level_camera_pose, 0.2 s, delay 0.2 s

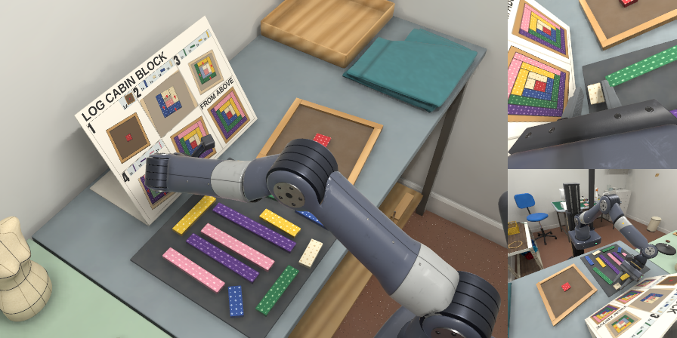R -110 1044 906, 40 69 60, 83 1 -55, 37. Base. Camera 1083, -1 75 66, 100 2 0
R473761477540569560583501445037 B500500500

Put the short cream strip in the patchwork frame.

R473763477539569560583501445037
